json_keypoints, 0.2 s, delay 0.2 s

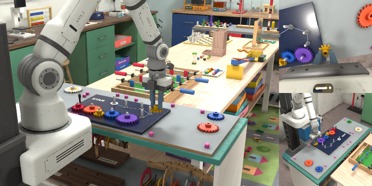R 497 -175 107, 0 0 -100, -11 -99 0, 23. Base. Camera -703 -770 637, 82 46 -34, 49 -87 0
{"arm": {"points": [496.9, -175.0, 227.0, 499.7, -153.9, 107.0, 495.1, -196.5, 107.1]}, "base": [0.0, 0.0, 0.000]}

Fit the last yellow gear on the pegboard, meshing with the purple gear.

{"arm": {"points": [519.3, -104.7, 222.4, 521.7, -94.9, 102.4, 517.4, -114.5, 102.4]}, "base": [0.1, 0.0, 0.000]}
